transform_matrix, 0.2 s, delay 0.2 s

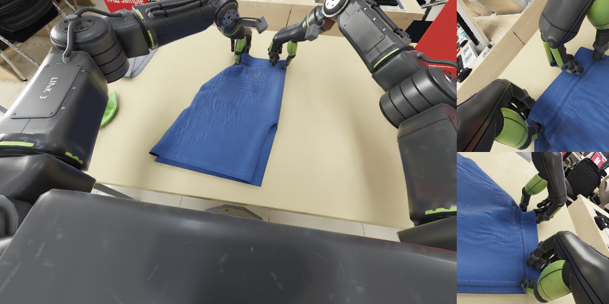R 657 -82 20, 0 0 -100, 46 89 1, 20, tips 15 28 125, 21 63 125, 3 64 125, -13 65 122, -28 67 109. L 665 50 18, 0 0 -100, -94 34 0, 14, tips 14 -34 123, 21 -63 125, 4 -62 125, -12 -61 121, -28 -64 109. Base. Head 9 63. Camera 86 9 428, 45 7 -89, 15 -99 0
right matrix: -0.889 0.458 0.005 0.657 0.459 0.889 0.004 -0.082 -0.003 0.006 -1.000 0.020; gripper: 0.020; thumb: 0.015 0.028 0.125; index: 0.021 0.063 0.125; middle: 0.003 0.064 0.125; ring: -0.013 0.065 0.122; little: -0.028 0.067 0.109
left matrix: -0.339 -0.941 -0.005 0.665 -0.941 0.339 -0.004 0.050 0.005 0.003 -1.000 0.018; gripper: 0.014; thumb: 0.014 -0.034 0.123; index: 0.021 -0.063 0.125; middle: 0.004 -0.062 0.125; ring: -0.012 -0.061 0.121; little: -0.028 -0.064 0.109
base: 0.000 0.000 0.000
head: 0.149 1.101

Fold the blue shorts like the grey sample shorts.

right matrix: -0.889 0.459 0.005 0.657 0.459 0.889 0.003 -0.082 -0.003 0.005 -1.000 0.020; thumb: 0.015 0.029 0.125; index: 0.021 0.064 0.126; middle: 0.004 0.064 0.126
left matrix: -0.338 -0.941 -0.007 0.666 -0.941 0.338 -0.003 0.052 0.005 0.005 -1.000 0.020; gripper: 0.046; thumb: 0.021 -0.009 0.124; index: 0.021 -0.073 0.126; middle: 0.004 -0.070 0.126; ring: -0.012 -0.071 0.121; little: -0.028 -0.073 0.109
